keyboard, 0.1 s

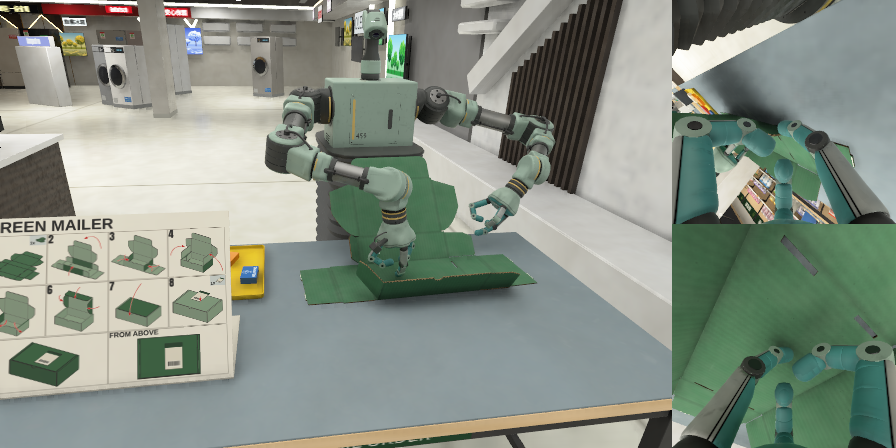R 170 536 959, 14 99 2, -35 3 93, 12, tips 0 4 145, 16 9 108, -17 10 108. L 433 503 1160, -64 74 -22, 70 67 23, 10, tips 0 0 147, 16 -9 108, -17 -10 108. Base. Camera 553, 1 39 92, 100 -2 0

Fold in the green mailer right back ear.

R> z6 L> a4 f1 s2
